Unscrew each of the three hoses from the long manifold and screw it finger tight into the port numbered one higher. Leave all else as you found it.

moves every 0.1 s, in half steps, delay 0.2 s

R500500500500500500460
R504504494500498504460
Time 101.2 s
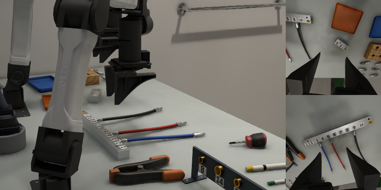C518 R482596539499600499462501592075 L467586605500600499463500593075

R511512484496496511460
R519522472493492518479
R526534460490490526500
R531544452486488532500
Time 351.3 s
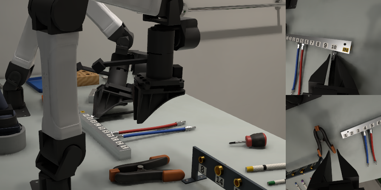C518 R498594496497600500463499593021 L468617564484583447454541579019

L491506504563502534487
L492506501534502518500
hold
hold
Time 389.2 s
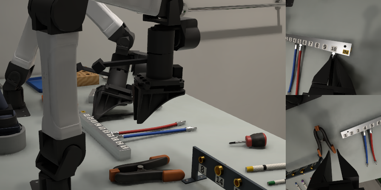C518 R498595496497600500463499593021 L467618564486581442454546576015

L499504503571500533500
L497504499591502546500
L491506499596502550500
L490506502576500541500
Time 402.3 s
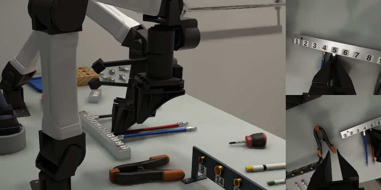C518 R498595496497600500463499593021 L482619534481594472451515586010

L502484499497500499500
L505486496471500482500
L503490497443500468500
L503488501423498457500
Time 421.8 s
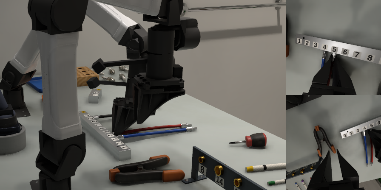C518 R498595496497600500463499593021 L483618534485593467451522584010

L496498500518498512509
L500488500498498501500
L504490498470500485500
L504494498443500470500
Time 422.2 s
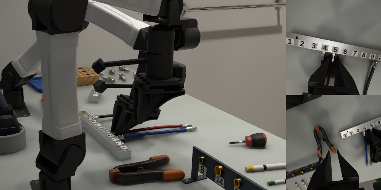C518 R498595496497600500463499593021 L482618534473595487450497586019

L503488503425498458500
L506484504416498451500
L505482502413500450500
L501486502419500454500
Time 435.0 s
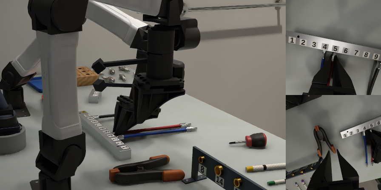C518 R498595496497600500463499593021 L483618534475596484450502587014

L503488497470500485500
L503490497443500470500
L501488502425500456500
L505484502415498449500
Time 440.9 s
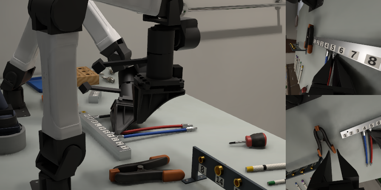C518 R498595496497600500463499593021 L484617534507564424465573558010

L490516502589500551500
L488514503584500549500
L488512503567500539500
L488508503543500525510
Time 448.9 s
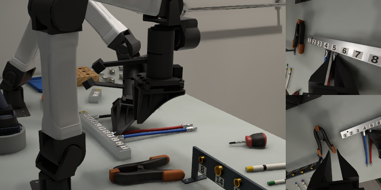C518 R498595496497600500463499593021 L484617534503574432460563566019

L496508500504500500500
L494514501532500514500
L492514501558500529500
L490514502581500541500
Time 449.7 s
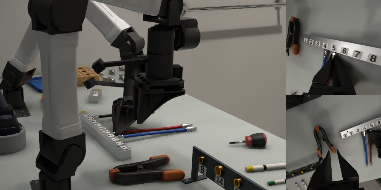C518 R498595496497600500463499593021 L484618534494586450454542578010

L492506501541500524510
L496494500517500510509
L500484500497500499500
L503488497470500485500
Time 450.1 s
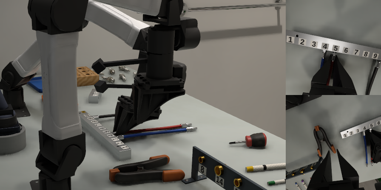C518 R498595496497600500463499593021 L483619534473595486450499587020

L502492495443500468500
L502488499425498456500
L505484502416498451500
L505484502414500452500
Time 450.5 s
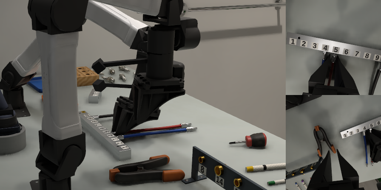C518 R498595496497600500463499593021 L483618534478594474450512586019

L502488504420500456500
L497490503440502467500
L494490502462502477487
L496500502484502489500
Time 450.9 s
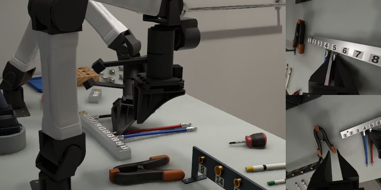C518 R498595496497600500463499593021 L485617534503573432460563566019

L496510502504500500500
L496514502531500517500
L493516503559500531500
L493516503579500542500
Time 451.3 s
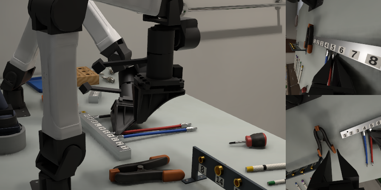C518 R498595496497600500463499593021 L484617534508562422466575556010

L491514504586500548500
L491512504589500549500
L491512504583500547500
L491510504563500536500
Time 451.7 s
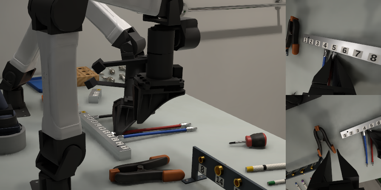C518 R498595496497600500463499593021 L484618534493586450454542579010

L490506502541500524510
L494496501516500511509
L497486499497498499500
L500488496470500485500
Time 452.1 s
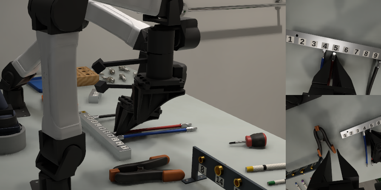C518 R498595496497600500463499593021 L483619534474595486450499587017

L500488496443500468500
L500486500423500457500
L505482502415498449500
L505484502416498451500
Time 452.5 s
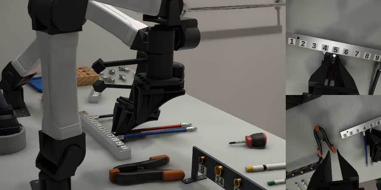C518 R498595496497600500463499593021 L483619534478594475450512586019

L501486502419500454500
L497490503438502468500
L495490504460502478487
L497490503
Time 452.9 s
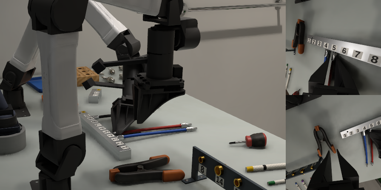C518 R498595496497600500463499593021 L484617534504574432460563566019

L499492503492500492500
hold
hold
hold
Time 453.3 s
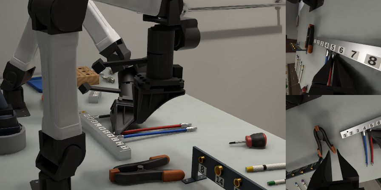C518 R498595496497600500463499593021 L484617534509561421466576555010

L497504499502500499500
L497514499511500504500
L498518501536500517500
L496520502562500532500
L494520502581500541500
L493518503588500547500
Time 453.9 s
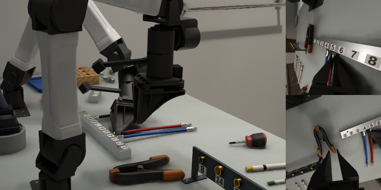C518 R498595496497600500463499593021 L484617534507565424465573559010

L493516503589500549500
L491514504586500548500
L491512504566500537500
L492510501543500523510
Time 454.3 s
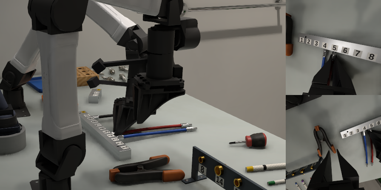C518 R498595496497600500463499593021 L484618534487591461452529583010

L496498502517500510509
L500488500498500501500
L503490497470500485500
L501492497443500470500
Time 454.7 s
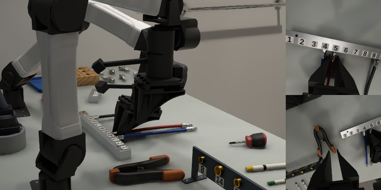C518 R498595496497600500463499593021 L483618535473595487450497587019

L501488502425498456500
L503484503416498451500
L505484502413500450500
L501486502417502455500
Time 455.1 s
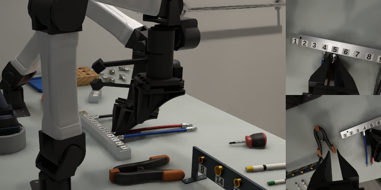C518 R498595496497600500463499593021 L483618534485592464451525584019

L497488503437502466500
L493490505462502477487
L494502502484500489500
L494514501504500500500
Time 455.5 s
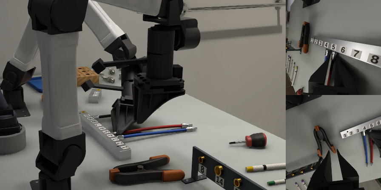C518 R498595496497600500463499593021 L484617534506567426463571560019

L494520501533500516500
L492520501561500530500
L490520502582500543500
L490518502589500549500
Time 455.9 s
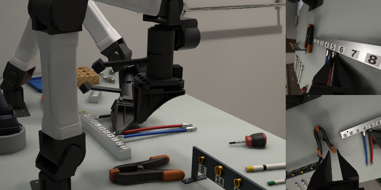C518 R498595496497600500463499593021 L484617534507564424465573558010

L490516502589500551500
L490514502584500549500
L490512502566500537500
L492508501543500525510
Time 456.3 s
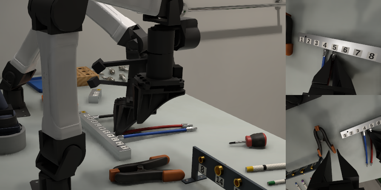C518 R498595496497600500463499593021 L484618534488591461452529583010

L496496500517500510509
L500486500496500500500
L501486497470500485500
L500488496443500468500
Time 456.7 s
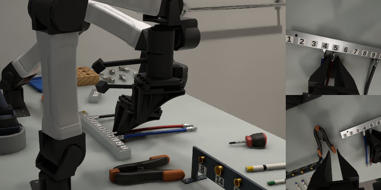C518 R498595496497600500463499593021 L483618535472595488450497587019

L501486502425498456500
L506484504416498451500
L505484502414498452500
L500488500417500455500
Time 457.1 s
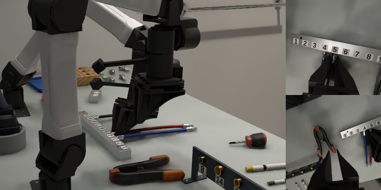C518 R498595496497600500463499593021 L483618534485592463451526584019

L494488502437502466500
L494490502462502477487
L496500502487502490500
L497510499504500500500
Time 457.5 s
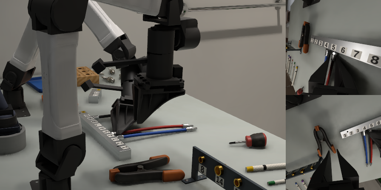C518 R498595496497600500463499593021 L484617534507567426463571560019

L496514502530500515500
L494514502559500531500
L493514503579500542500
L490512502586500548500
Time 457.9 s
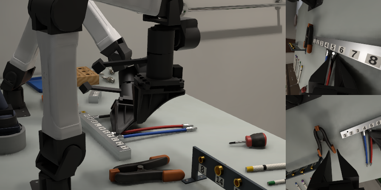C518 R498595496497600500463499593021 L484617534507565424465573559013

L490510502587500550500
L490510502583500547500
L490508502564500538500
L489504500541500524510
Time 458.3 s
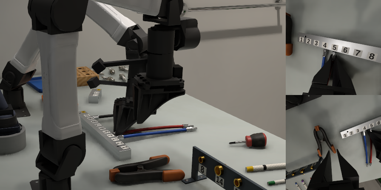C518 R498595496497600500463499593021 L484618534488591461452529583010

L495496498516500511509
L499486498496500502500
L500490496470500485500
L498492496443500470500
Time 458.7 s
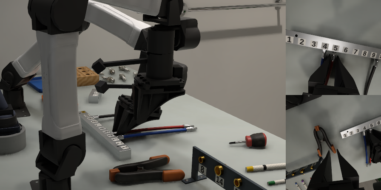C518 R498595496497600500463499593021 L483618535473595487450497587019

L498488501424498459500
L503484503414498452500
L505484502413498450500
L501486502419500452500
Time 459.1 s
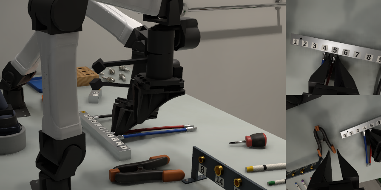C518 R498595496497600500463499593021 L483618534484592464451525584019

L497488503439502465500
L495488504462502477487
L498488505479502487500
hold
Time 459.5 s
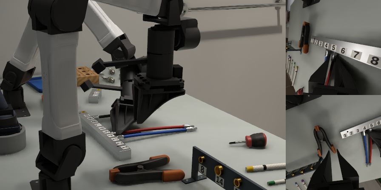C518 R498595496497600500463499593021 L484617534507567426463571560019

hold
hold
hold
L498502501503500501500
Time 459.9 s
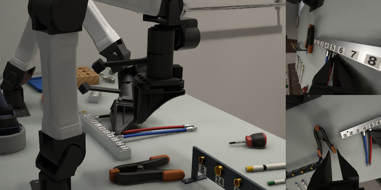C518 R498595496497600500463499593021 L484617534509561421467577555010

L497512499511500506500
L495514498534500518500
L496516502559500531500
L494516501579500542500
L492516501588500547500
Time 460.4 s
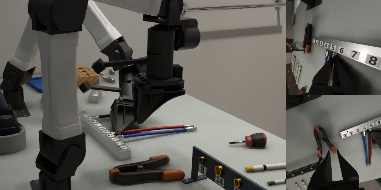C518 R498595496497600500463499593021 L484617534506568427463569562010

L492514501589500549500
L492512501583500547500
L492510501563500536500
L492508501541500524510
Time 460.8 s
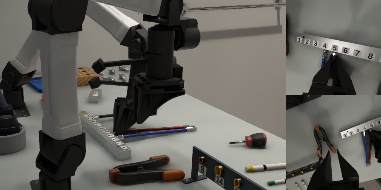C518 R498595496497600500463499593021 L483618534484593467451521585010

L498496501516500511509
L503484501496500500500
L503486497470500485500
L503488497443500470500
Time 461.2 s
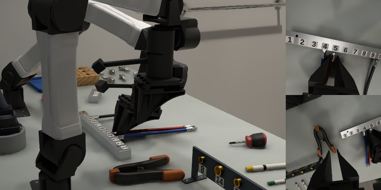C518 R498595496497600500463499593021 L483618535473595487450497587019

L501486502425498456500
L505484502415498449500
L503486503413498450500
L501488502420500456500
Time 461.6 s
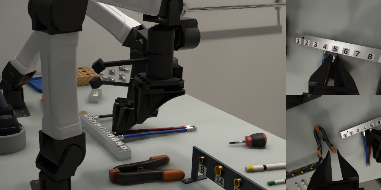C518 R498595496497600500463499593021 L484618534488590458452532582019

L497490503437502466500
L494490502460502478487
L494498502484502489500
L496508500504502500500
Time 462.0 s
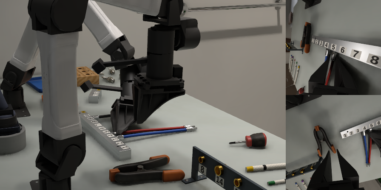C518 R498595496497600500463499593021 L484617534508565424464573558015

L494514502530500515500
L492514501558500529500
L490514502579500542500
L488514503588502547500
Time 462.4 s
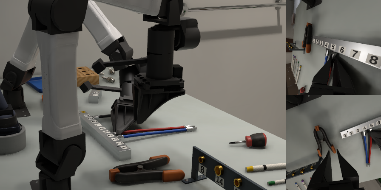C518 R498595496497600500463499593021 L484617534506568427463569562010

L488512503589502551500
L488510503584502549500
L488508503564500538500
L490504502541500524510
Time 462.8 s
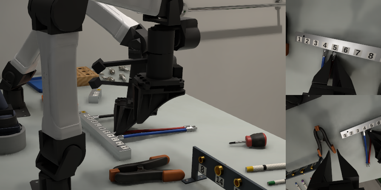C518 R498595496497600500463499593021 L484619534485593467451522584010

L494494501516500511509
L497484499496500502500
L501490497470500485500
L502490495443500470500
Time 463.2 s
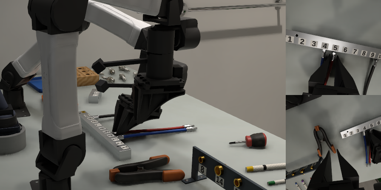C518 R498595496497600500463499593021 L483617535473595487450497586019

L501488502425500456500
L505484502416500451500
L504484500413500450500
L501486502417500455500
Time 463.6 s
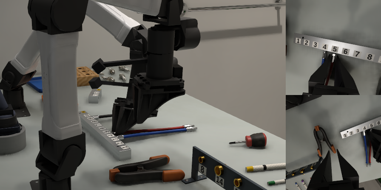C518 R498595496497600500463499593021 L484618534488590458452532582019

L497488503437500466500
L495490504460502478487
L496498502484502489500
L498508501504500500500
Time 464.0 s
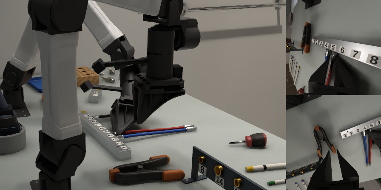C518 R498595496497600500463499593021 L484617534507565424464573559017

L499512503532500514500
L496514502558500529500
L494514502579500542500
L493514503585500546500
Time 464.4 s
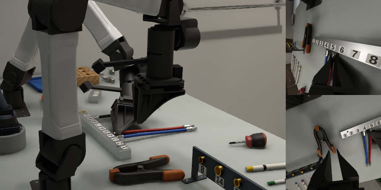C518 R498595496497600500463499593021 L484617534505569427463569562010

L493512503588500547500
L493510503583500547500
L493508503564500538500
L493506503541500524510
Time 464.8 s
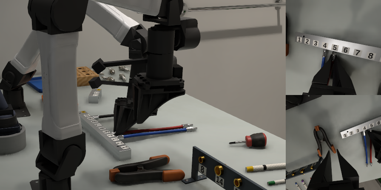C518 R498595496497600500463499593021 L484618534484593467451522585010

L496494502517500508509
L500484500497500499500
L500488496469500483500
L500488496443500468500
